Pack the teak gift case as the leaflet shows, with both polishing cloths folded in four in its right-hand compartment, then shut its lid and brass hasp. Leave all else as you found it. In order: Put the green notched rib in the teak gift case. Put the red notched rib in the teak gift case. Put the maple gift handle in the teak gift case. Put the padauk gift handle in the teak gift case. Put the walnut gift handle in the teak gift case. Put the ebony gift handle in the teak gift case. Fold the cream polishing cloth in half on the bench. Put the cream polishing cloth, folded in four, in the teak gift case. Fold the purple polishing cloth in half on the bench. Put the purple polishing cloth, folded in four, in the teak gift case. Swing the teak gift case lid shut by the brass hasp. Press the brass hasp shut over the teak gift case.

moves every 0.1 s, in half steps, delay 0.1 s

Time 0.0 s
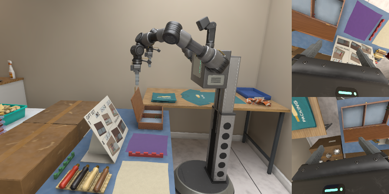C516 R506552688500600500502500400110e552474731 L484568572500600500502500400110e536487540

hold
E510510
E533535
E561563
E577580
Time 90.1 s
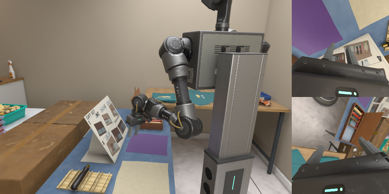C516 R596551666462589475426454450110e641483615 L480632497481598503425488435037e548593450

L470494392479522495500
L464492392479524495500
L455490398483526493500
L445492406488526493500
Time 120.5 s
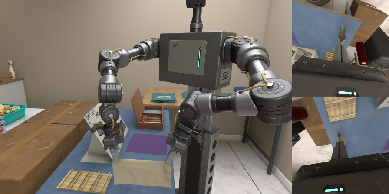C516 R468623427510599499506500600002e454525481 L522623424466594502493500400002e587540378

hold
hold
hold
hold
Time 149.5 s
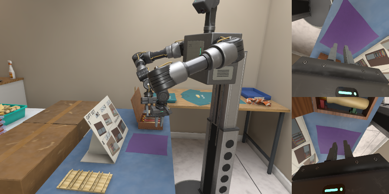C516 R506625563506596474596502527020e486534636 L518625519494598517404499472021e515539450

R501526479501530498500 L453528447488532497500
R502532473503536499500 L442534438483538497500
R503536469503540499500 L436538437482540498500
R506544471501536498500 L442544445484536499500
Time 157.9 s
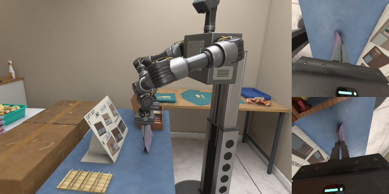C516 R507631556495595469599500484007e488543633 L498632502501600507401499517002e514532447

R495486520497536501500e498490503 L430486541501534498500
R494492517500536500500 L429492543502536501500
R494492513500532500500 L435492540502534501500
R494492510500530500500 L442492537502532501500
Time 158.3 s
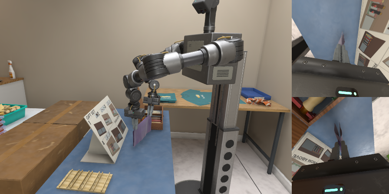C516 R505624560486594469591500458007e487540634 L482625511504600508409500542002e509526460

R496494507499526502500 L454492533502526501500
R497496505500520500500 L465494526499520502500
R497498505500512500500 L478496517499512502500
hold
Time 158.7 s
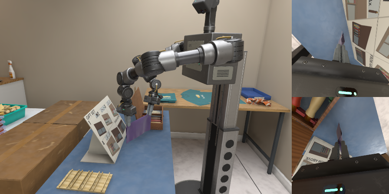C516 R504623561480594472581500441007e486539632 L472623518506599508419500559002e506525474

hold
hold
hold
hold
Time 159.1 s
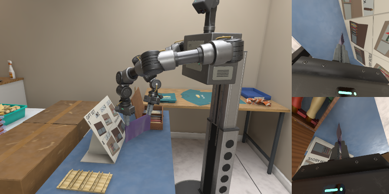C516 R504623562479594473580500439007e486539632 L471623518506600508421500561002e506524476

L499500497
hold
hold
hold
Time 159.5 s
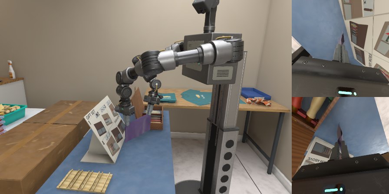C516 R504623562479594473580500439007e486539632 L471623518506600508421500561002e506524476

L500500500
hold
hold
hold
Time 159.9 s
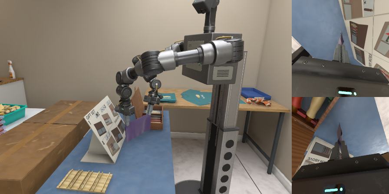C516 R504623562479594473580500439007e486539632 L471623518506600508420500561002e506525476

hold
hold
hold
hold
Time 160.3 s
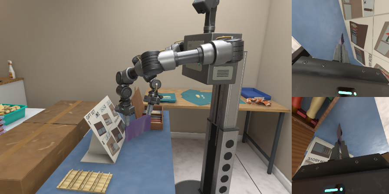C516 R504623562479594473580500439007e486539632 L471623518506600508420500561002e506525476

hold
hold
hold
hold
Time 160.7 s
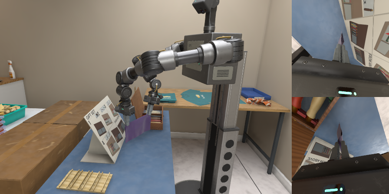C516 R504623562479594473580500439007e486539632 L471623518506600508420500561002e506525476

hold
hold
hold
R508512495 L506514494
R514528490 L515528488
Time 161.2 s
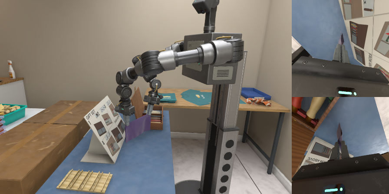C516 R504623562479594473580500439007e486539632 L471623518506600508420500561002e506525476

R523544481 L523544481
R534554476503500499500 L531554477499500502500
R542558470504500498500 L541558469496500502500
R545556465504500498500e514548443 L545556465496500502500e512528465
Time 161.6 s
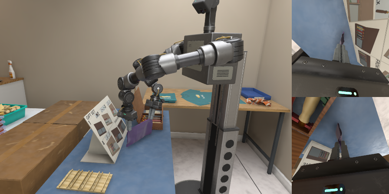C516 R508631558480594473580500439007e488547628 L475632515506600508420500561002e508530472

R548554464505500496500e515544438 L547554463495500504500
R547552466505500496500 L547552463495500504500
R547550466505500496500 L545550465495500504500
R546550467505500496500 L544550466495500504500
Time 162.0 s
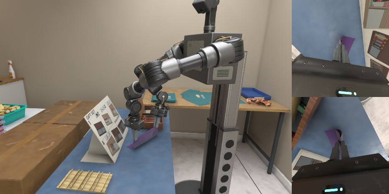C516 R518643551482596476579500439007e492557615 L485644507503600504420500561002e510536465

R545548469505500496500 L543548468495500504500
R542544470504500498500 L541544469495500504500
R535536474e523528460 L536536473
R526524481501500498518e515518472 L526526481499500502523
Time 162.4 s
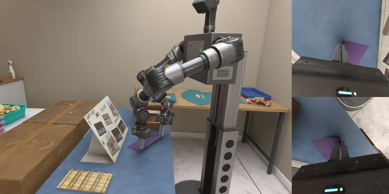C516 R526652545484597480579500439007e498567605 L493653501501600501420500561002e514543459

R514512490 L514514490
R505504496
R502500501
R502496501 L502496501
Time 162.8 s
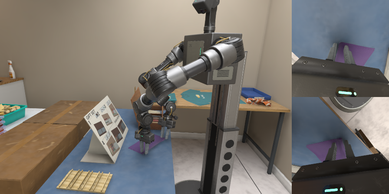C516 R531657541485597480579500439025e500569601 L498657497500600500420499560025e516546456

R503482499 L503482499
R502464497500498500515 L505464496500498500515
R497450498502490501500 L515450488500490500500e497462467
R491446499503480502500 L528446477502480501500e504462451
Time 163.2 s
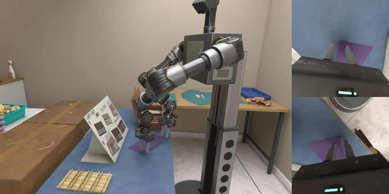C516 R531654541485597480580500439025e499568600 L498655498499600500420499560032e515543454

R483456501505466503500 L542456470502466504500e518478436
R476470501507456504500 L552470466504456505500e528492432
R469478500506452506500 L558478470504450505500
R467480496506452506500 L558480475504450505500
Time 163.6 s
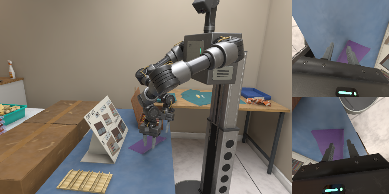C516 R528644541488597480591503459040e494560598 L506644492497600502409496540040e519538442

R462484493504452505500 L554484484504450505500
R459486491502452504500 L548486495504450505500
R452488489502452504500e477460514 L541490509506450501500
R448492489503450502500e479460511 L534494526509450501500
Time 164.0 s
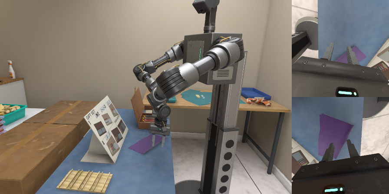C516 R521640540491597480599507490040e489553601 L516641488492600503401492509040e525540433

R448498489503450499500e485466509 L522496537509452501500
R447500486501450498500e487470506 L513500548512452500500
R449504487502452497500e488472497 L499504558516452501500
R450508490502452497500 L489506566518452502500
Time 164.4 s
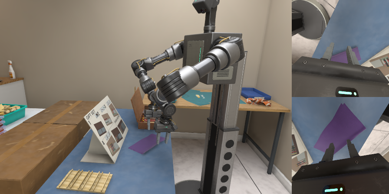C516 R509639537499598479595508530040e486545602 L523640495489599506406492468040e525544435

R454510490503452495500 L479508572518454504500e495528535
R458510493505452496500 L470510575518456504500
R465510495505456496500 L465510568517458506500
R474510496504460498500 L468508560515464507500
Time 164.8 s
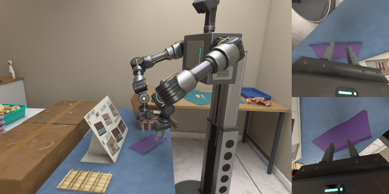C516 R499641535509598483579503561040e484541598 L519641510483598515422496437040e524550441

R482506498503468499500 L473504544512472507500
R489504498503478499500 L481502531508480505500
R494504501503488499500 L489502517505488503500
L495502508
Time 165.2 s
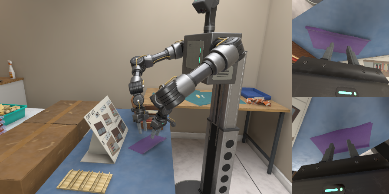C516 R495643535514598489562500578040e485539593 L513643520476595519438500422040e525556447

hold
hold
hold
R500512500 L500512500
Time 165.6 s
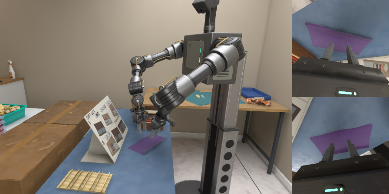C516 R495643535514598489560500580040e485539592 L512643521475595519439500420040e525557447

R502526501500502500500 L500526500500502500500
R503538502 L502538501e509516501
R501542503500502500500 L502542501500502500500
R502544501 L500542500
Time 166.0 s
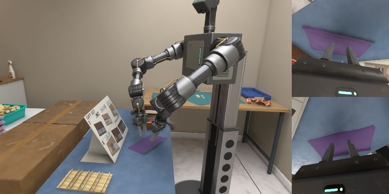C516 R495649535514598489561500579040e486542591 L512649521475595519439500421040e527559448

R500540500 L500540500
R502534501 L503534499
R502526501 L502526501
R500516500 L500516500
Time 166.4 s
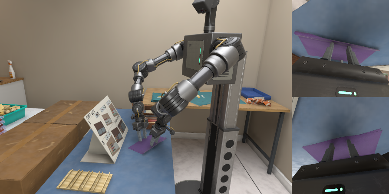C516 R495657535514598489562500579040e489548589 L512657521475595519438500421040e529564449

L500506500
hold
R499506502500500500490 L501504498500500500490
R499504502500500500490 L501504498500500500490
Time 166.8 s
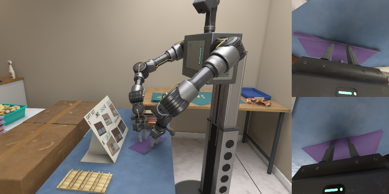C516 R495658535514598489562500579040e490549589 L512658521475595519438500421040e530564449

R500504500500502500490 L501504498500500500490
R500504500500502500490 L499504497500500500490
R499504502500500500490 L499504497498500499490
R499504502500500500490 L499504497498502499490
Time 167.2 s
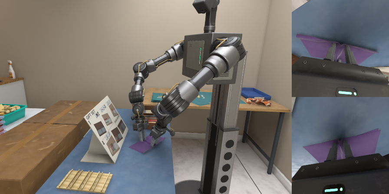C516 R495658535514598489562500578021e490549589 L512658521475595520438500421030e530565448

R499504502500500500490 L498504499500500500490
R499506502500500500494 L498504499500500500490
R499504502500500500495 L499504497498500499495
L499504497498500499495
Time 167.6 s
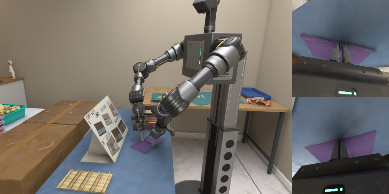C516 R495658535514598489562500579003e490549589 L512658521475595520438500421011e530565448

hold
L501504498500500500500
hold
hold
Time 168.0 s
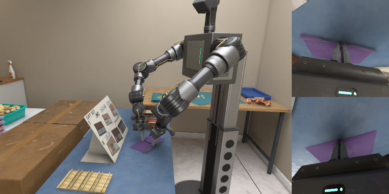C516 R495658535514598489562500579003e490549590 L512658521475595520438500421008e530565449

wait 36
L499502497
R499492502e494488499 L501492498
R499478502 L501478498
R498468499 L500468500e485480498
R500468500 L500468500
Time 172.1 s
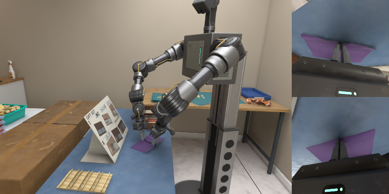C516 R495656535514598489562500579003e488547590 L512656521475595520438500421007e530564448

R499480502 L502480501
hold
R500500500 L500500500
hold
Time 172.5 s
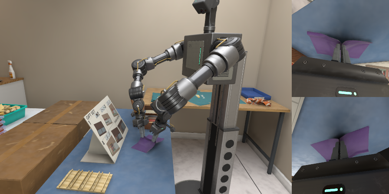C516 R495652535514598489562500579003e487544591 L512651521475595520438500421006e528561447

hold
L502500501500500500490
R500492500 L502492501
R500478500 L500478500
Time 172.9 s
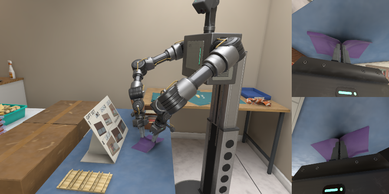C516 R495651535514598489562500579003e487544591 L512651521475595520438500421006e528561448

R500458500 L498460499
R500438500 L500440500
R500422500 L500422500e470452503
R499410502 L502410501e461438509
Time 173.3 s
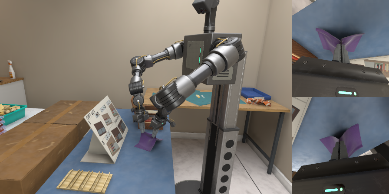C516 R495641535514598489562500578003e485539593 L512641521475595520438500421003e525557447

R499402502 L502402501e458430514
R500398500 L500398500e459422517
R501402503 L500404500498502499500e459412521
R500414507501504498500 L500414504500504500500e460400522
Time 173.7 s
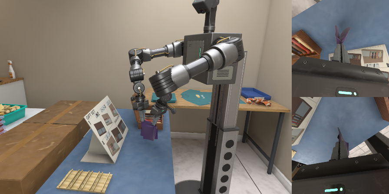C516 R495620535513598488562501578003e481525596 L512620521475595520438500422003e517543448

R502434513499506497500 L500436507499506502500
R501460517498508496500 L497460512501508503500
R501480517497510498500 L497480512502508504500
hold
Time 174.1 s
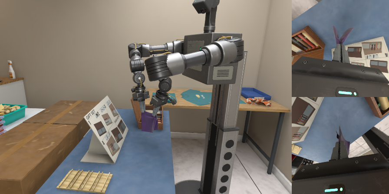C516 R495608538514598486566501575003e479516602 L512608523474594522434499424003e511527452

R502498501 L500498500500502500500
R501500498
hold
hold
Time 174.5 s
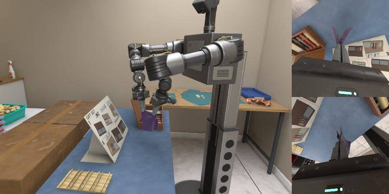C516 R495608538514598486567501574003e479515604 L512608523474594522433499425003e511527452

hold
B500500498
B500500490
B500500479
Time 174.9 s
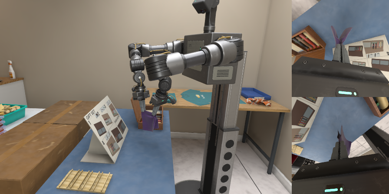C516 R495608539514598486567501574003e479516604 L512608524474594522433499426003e511527452

L501500503 B500500468
R500500504 L500500504 B500500458
R499500506 B500500449
B500500441
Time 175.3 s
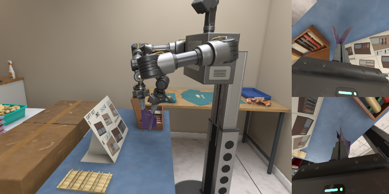C516 R495608550512598484575501567003e484516615 L509608533476594525426499433003e503527461

B500500433
L502500501 B500500428
B500500424
B500500421
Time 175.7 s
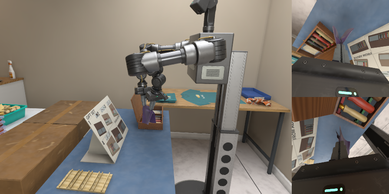C516 R496608569510598482585501553003e499516637 L508608550481594529415499447003e488527482

R502500502 B500500419
B500500419
B500500421
B500500424
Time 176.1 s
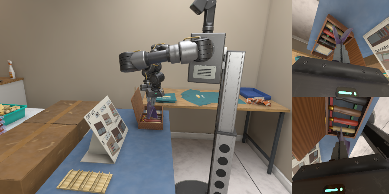C516 R506608597505598480596501528003e523516659 L512608576489594533404499471003e475527511

B500500427
B500500433
B500500439
B500500447
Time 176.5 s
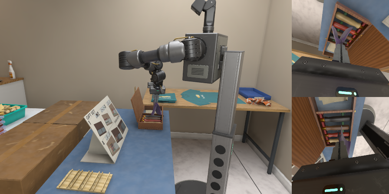C516 R518608616500598480600501507003e548516674 L519608594496594534400499492003e470527540

R500498498 B500500455
B500500465
B500500476
R497500499 B500500487
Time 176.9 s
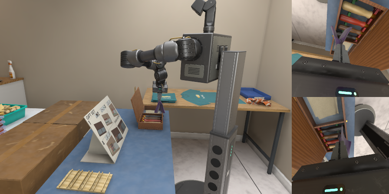C516 R527608626498598480600501495003e566516680 L526608604501594534400499504003e470527558

R497500497 L497500497
hold
hold
hold
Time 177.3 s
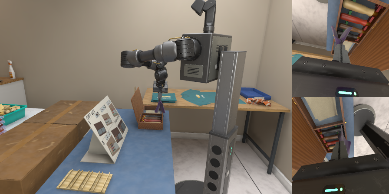C516 R528608627498598480600501494003e569516681 L526608605501594534400499506003e470527561

L502498499
hold
hold
hold
R492500513501500502500 L492500513501500502500
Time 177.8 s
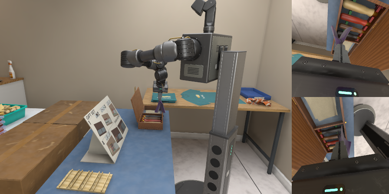C516 R528608627498598480600501494003e569516681 L526608605501594534400499506003e470527561

R485500531499502504500 L485500531501500504500
R476502551500502506500 L476502551502498506500
R471502568499502509500 L469502566503498508500
R463502581500504511500 L462502579503498509500
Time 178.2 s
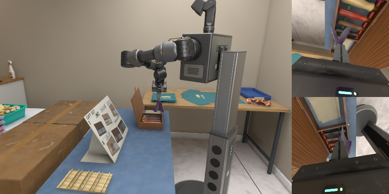C516 R525608631495598480600503493003e571515683 L524608609499594535400497505003e471527562

R458504589500504511500 L457502588504498511500
R456504592500504511500 L454502591504496511500e522492532
R455502593500504513500 L452502591504496511500e525490536
R460502584502504512500 L457502583506498511500e523496530
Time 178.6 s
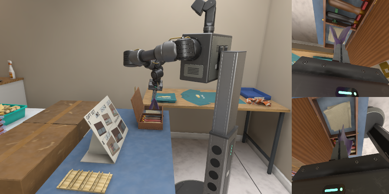C516 R516609651487597479599511490003e577516687 L515608629491593537401490503003e475526567

R465502574501504510500 L464500572505498509500e523494528
R475502554501504508500 L474500552503498508500e521498524
R482500534 L482500534502498506500e517502517
R492500518 L490502519e510504509
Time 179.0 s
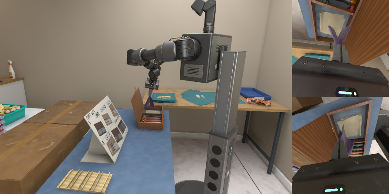C516 R509609667480596480598518488003e578516689 L507609645485591539401483501003e479525573

R494498508501500502500 L494500508e501498502
hold
hold
hold
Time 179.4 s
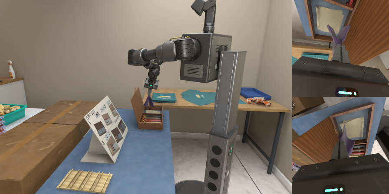C516 R507609669478596480597519488003e578516688 L505609647484590540402482500003e481525575

hold
R500500500
L502500499
hold
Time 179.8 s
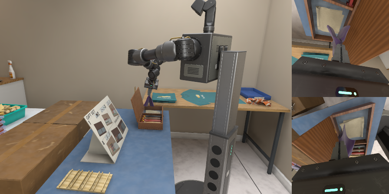C516 R507609669478596480597519488003e578516689 L505609647484590539402482500003e481525575

hold
hold
R498530501502502506500 L498528501500498506500
R492556501501504510500 L492556501501498510500
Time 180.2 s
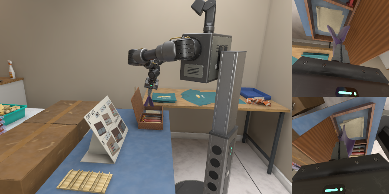C516 R507609669478596480597519488003e578516688 L506609647484590539402482500003e481525575

R488560502500502511500 L485560501501498510500
R480546503501502510500 L478546504501496510500
R471536502501502508500 L465532502501496508500
R467528501 L458524500500498506500
